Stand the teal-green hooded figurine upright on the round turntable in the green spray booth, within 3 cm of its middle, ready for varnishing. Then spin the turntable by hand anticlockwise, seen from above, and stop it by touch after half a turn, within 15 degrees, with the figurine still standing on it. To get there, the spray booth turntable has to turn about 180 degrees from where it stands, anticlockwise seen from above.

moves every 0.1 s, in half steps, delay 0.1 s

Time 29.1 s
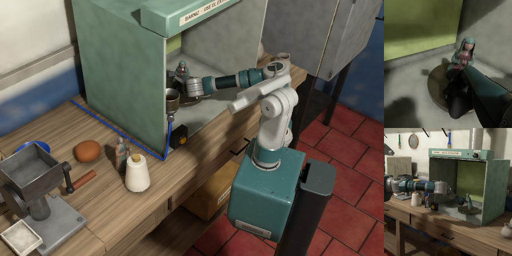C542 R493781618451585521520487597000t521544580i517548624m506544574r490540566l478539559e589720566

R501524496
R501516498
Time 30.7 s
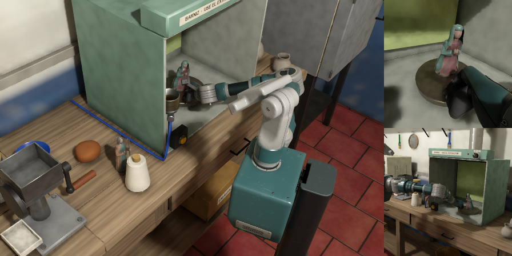C542 R506786616450584521515484598000t521544580i518546623m506544574r490540566l478539559e601723563

R569508524501496498500
R561508533
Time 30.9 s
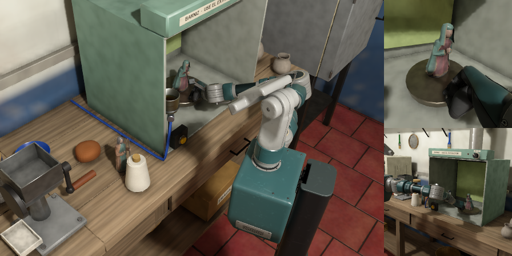C542 R513786618450584521514484598000t521544580i518546624m506544574r490540566l478539559e608724560

R558508543501498498500i500498499
R549508551
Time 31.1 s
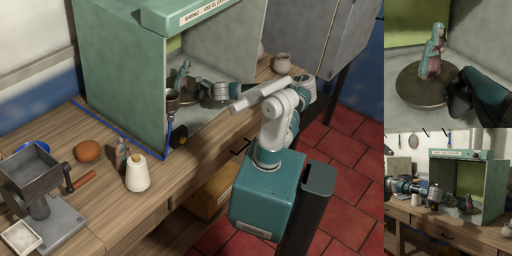C542 R519786622450584521513483598000t521544580i518546624m506544574r490540566l478539559e613726558

R541508557501498498500i500498499
R530508564501498498500i500499500
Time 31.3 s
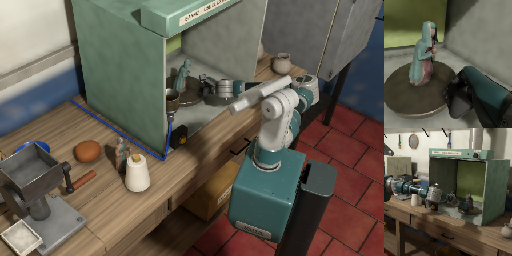C542 R523786628449584521512483598000t521544580i518543622m506544574r490540566l478539559e615726557

R519506568501498498500i500499500
R508506569501498498500
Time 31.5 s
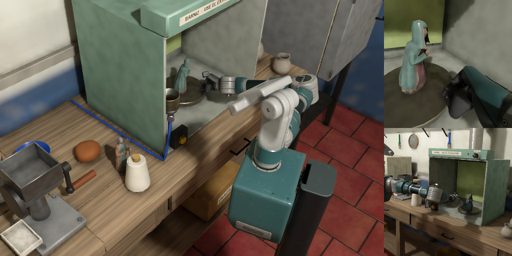C542 R525786635449584521511482598000t521544580i519541622m506544574r490540566l478539559e614726557

R495506569
R483506567503498500500
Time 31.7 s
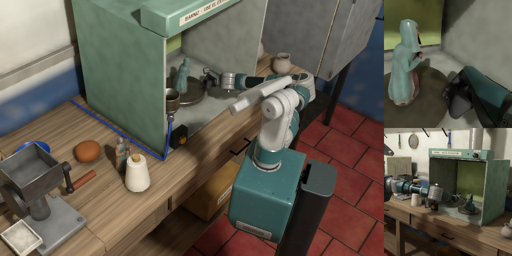C542 R525786642449583521510482598000t521544580i519540621m506544574r490540566l478539559e611725559

R473506561i499503501
R466506553503498497500
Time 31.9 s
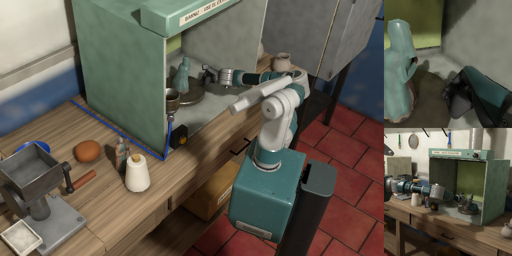C542 R524786649448583521509481598000t521544580i519540621m506544574r490540566l478539559e606724561

R461506543503500497500i499504502
R462506533i499504502
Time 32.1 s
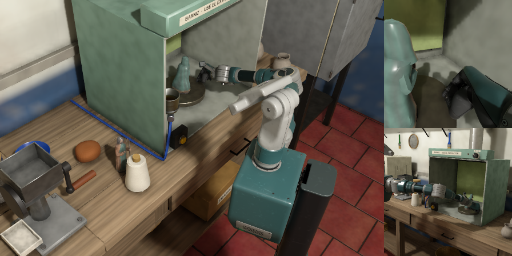C542 R520786654449583521508480598000t521544580i519540621m506544574r490540566l478539559e599723564

R468506523501500498500
R480508512i499503501
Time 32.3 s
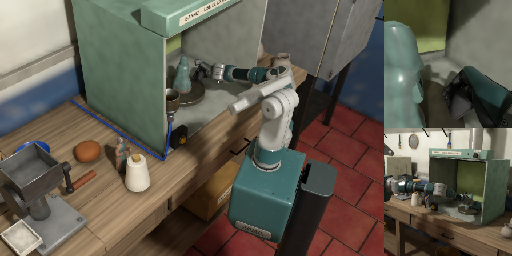C542 R515786657449583521508480598000t521544580i518543623m506544574r490540566l478539559e593723565

R489508507501500498500i499505501
Ri498506502
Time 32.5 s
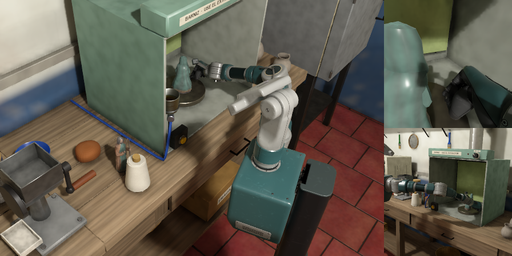C542 R513786658449583522508480598000t521543580i518543623m506544574r490540566l478539559e589723566

Ri498507502
hold
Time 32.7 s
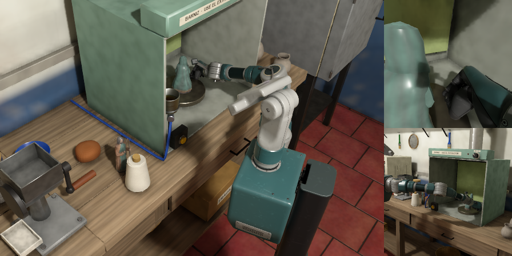C542 R513786659449583522507479598000t521543580i518544623m506544574r490540566l478539559e588723566

Ri498507502
R504506501i498508502
R504496501i498509502
R504484498i498509503
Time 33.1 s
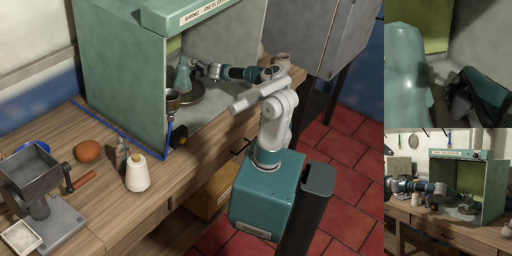C542 R513786659449583522508479598000t521543580i518544623m506544574r490540566l478539559e588723566

R505464491i498507502
R510444482i500501500
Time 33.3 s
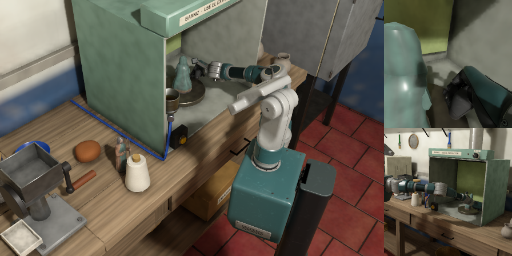C542 R513786659449584522508479598000t521544580i517549625m506544574r490540566l478539559e589723566

R526432462i500497499
R543432442
